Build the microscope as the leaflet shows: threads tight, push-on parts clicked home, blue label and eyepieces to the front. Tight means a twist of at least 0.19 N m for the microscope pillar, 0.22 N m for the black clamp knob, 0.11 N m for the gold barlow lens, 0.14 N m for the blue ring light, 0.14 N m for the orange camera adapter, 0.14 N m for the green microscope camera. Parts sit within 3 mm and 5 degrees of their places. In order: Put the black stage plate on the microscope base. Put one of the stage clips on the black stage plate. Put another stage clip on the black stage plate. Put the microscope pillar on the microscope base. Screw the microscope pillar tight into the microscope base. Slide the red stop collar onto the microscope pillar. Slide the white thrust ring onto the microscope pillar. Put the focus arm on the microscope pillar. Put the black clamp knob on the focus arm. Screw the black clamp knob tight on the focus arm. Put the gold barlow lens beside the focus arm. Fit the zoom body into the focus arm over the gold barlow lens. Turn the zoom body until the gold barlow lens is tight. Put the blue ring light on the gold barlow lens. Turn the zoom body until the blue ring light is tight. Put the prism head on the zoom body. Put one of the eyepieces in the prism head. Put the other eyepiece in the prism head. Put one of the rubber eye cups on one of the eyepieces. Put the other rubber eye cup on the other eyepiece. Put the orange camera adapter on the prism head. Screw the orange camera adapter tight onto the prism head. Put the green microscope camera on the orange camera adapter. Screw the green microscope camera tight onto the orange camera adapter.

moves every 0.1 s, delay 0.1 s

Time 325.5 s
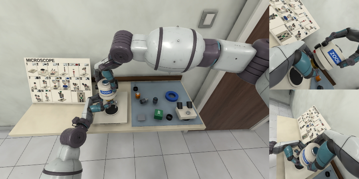C543 R461599362498600499424499565079t520506654i533605655m509605654e596545326 L460623362582505557557501418026t521475653i522413654m509444579e423658201 E497543

R500499499500527500500t502523499i498487499m500489498e486507505
R500499499500539500500t501521500i499488500m500490499
R500500499500546500500t501520500i499489500
R499499499501550499500m501491499e455500513
R499499499501552498500t502519500i498490499e447501513
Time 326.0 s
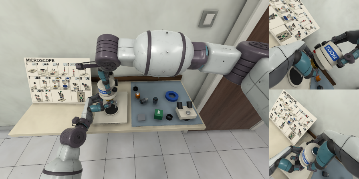C543 R461599362497600499478500597079t520505654i534605655m509605654e587548329 L460623362582505557557501418026t520475653i522413654m509444579e423658201 E497543

R499499498500553498500e443498512
R499500499500552498500m500492499e443476510
R499499499501551498500t502519500e445453507
R500498500501537498500t504519500i499491500e460457503
R500498500500517498500e480473500 Lt504490499
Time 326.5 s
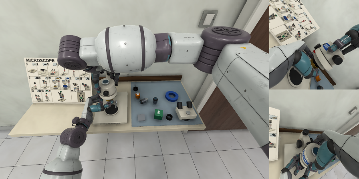C543 R461599362498600502566500575080t520504653i533605654m509604654e560539334 L460623362582505557557501418026t521475653i522413655m509444579e423658201 E497543

hold
hold
hold
hold
R500500501500499500500t501513501i499494500m500495500e499491499 Le496499500
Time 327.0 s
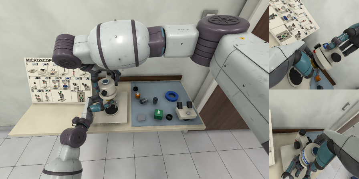C543 R461599362499600501571499570080t521504654i533605655m509604654e555532334 L460623362582505557557501418026t522475653i522413655m509444579e423658201 E497543

R500499501500498500500t500503500i500499500m500499500e500486499 Le492498500
R500497500500496500500t500499500i500501500m500501500e502488499 Le490498500
R500497500500493500500 Le490498500
R500495500500488500500i500501500m500501500 L500500500
R500493500500482500500t500499500i500501500m500501500
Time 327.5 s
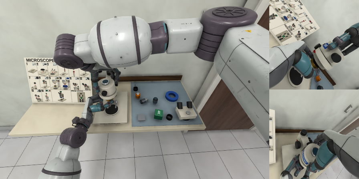C543 R461598362500600501565499576083t521502653i533606655m509606655e556528334 L460623362582505557557501418026t522475653i522413655m509444579e420657201 E497543

R501491500500470500500t500497500i500504500m500504500e529487496 L500500499
R501491501500458500500t500493500i500510500m500510500e543486494 L500501499
R501494500499452500500t500493500i501510500m500510500e551493491 Le500500499
R501497500499451501500t500497500i501508500e552502490 L500501500
R501497501499452501500t500501500i500502500
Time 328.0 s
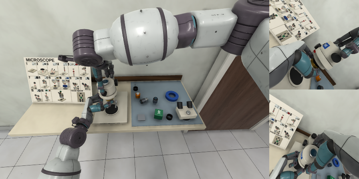C543 R461594362501600500502499600102t521494653i534617655m509616655e572523331 L460623362582505557557502418026t522475653i522413655m509444579e419658201 E497543

R501501500499452501500t500503500e547508488
R500499500499455502500 Le501499499
R500499500499459502500t500502500i500499500
R500501500499463501500t500502500e520509494
R500497501499466502500 L500500500t500490498
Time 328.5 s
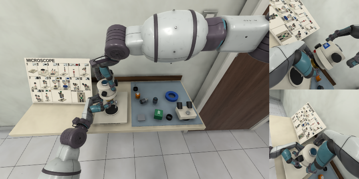C543 R461594362501600500428501569099t521497653i533617655m509617655e592526326 L460624362582505557557502418026t523475653i522413655m509444579e418657201 E497543

R500498501499467501500
R500499500499468501500
R500500499499467501500
R499500500499467501500e492540505
R499500499498464500500e482559507
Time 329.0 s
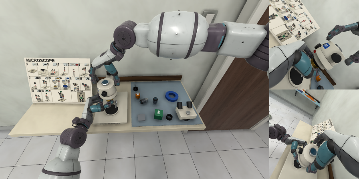C543 R461593362500600501401500515098t521499653i534617655m509617655e595532326 L460624362582505557557501418025t522474653i522413655m509444579e419657201 E497543

R500501499498461499500e470564508
R500504499499458499500
R499510499499455499500
R499512499499460499500
R499510499499477499500
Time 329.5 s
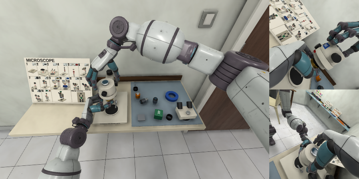C543 R461595362499600501418500443098t521499653i534617655m509617655e581556330 L460623362582505557557501418025t522474653i522412655m509444579e419657201 E497543

hold
hold
hold
hold
hold
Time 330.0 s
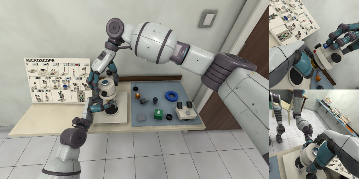C543 R461597361500600500426500433098t521499653i534617655m509617655e574558331 L460623362582505557557501418025t522475653i522413655m509444579e419657201 E497543

hold
R498500500
R496500500
hold
hold
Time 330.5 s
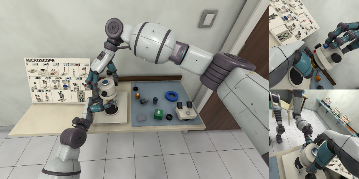C543 R460597361500600500426500433098t521499653i534617655m509617655e573558331 L460623362582505557557501418025t522475653i522413655m509444579e419657201 E497543

R500500500
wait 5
R499501500
hold
R500500500
hold
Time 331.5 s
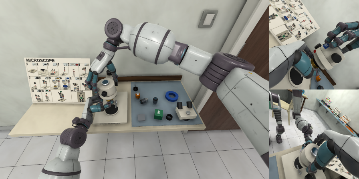C543 R460597361500600500426500433098t521499653i534617655m509617655e573558331 L460623362582505557557501418025t522475653i522413655m509444579e419657201 E497543

Rt500503500i500497500m500497500 Lt501485498i502516497
Rt500504500i500496500m500495500 Lt501483497i503518496
Rt500504500i500496500 Lt501482497i503519496
Rt500504500i500496500m500495500
Rt500504500i500496500m500495500
Rt500500499i500496500m500495500
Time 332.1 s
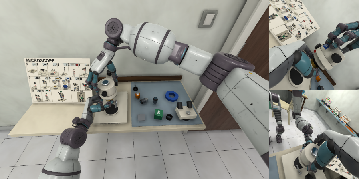C543 R460597361500600500426500433087t521504653i533612655m509611655e573558331 L460624362582505557557501418025t522474653i523413655m509444579e419657201 E497543

Rt500498500i500495500m500495500
Ri500495500m500500499
R500500500500503500500t500502500i500501500m500500499
R500500500500508500500t500510500i500498500m500497499 L500499500
R501500501500520500500t501517500i500494500m500493500e520498496 L501498500
R501500500500535500500t501521500i499490500m500490499
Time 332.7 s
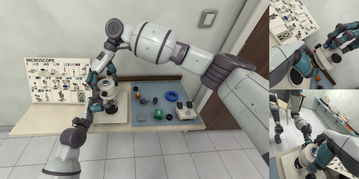C543 R460597361500600500422501437083t521504653i534608655m509608654e575558331 L460623362582505557557501418025t522474653i523413655m509444579e419657201 E497543

R501500500500543501500e541486491
R501500500501542501500t503521500i499489500m500490499
R500500500501540501500e530480492
R500500499501538501500m500490499 L499499500
R500500500501536501500e515475496
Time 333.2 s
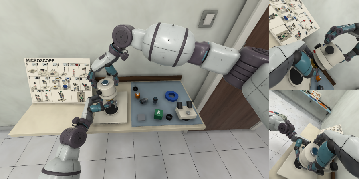C543 R460597362501600500400501503080t520506653i535607655m509606654e591551327 L460623362582505556557501418025t521474653i522413655m509444579e419657201 E497543

R500501500501535501500
R500500499501536501500
R500500499501537500500
R500501499501538500500e487492505
R499501499501541500500
